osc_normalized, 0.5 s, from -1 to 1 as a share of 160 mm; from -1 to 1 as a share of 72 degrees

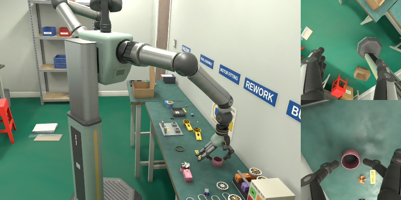R 229 -694 33, 0 -1 -100, -74 67 -1, 57, tips 0 -38 135, 23 102 129, 0 37 137, -23 100 131. L 314 463 376, 0 0 -100, 0 -100 0, 126, tips 0 76 145, 23 -74 147, 0 -74 147, -23 -74 147. Base. Camera -759 -1164 727, 67 65 -35, 71 -71 4

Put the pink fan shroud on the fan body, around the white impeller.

[0.000, 0.001, -0.087, 0.002, 0.002, 0.000, 0.10, 0.000, 0.000, 0.000, 0.000, 0.000, 0.000, 0.000, 0.000, 0.000, 0.000, 0.000, 0.000, 0.002, 0.000, -0.001, 0.000, 0.000, 0.000, -1.00, 0.000, 0.000, 0.000, 0.000, 0.000, 0.000, 0.000, 0.000, 0.000, 0.000, 0.000, 0.000, 0.000, 0.000, 0.000]
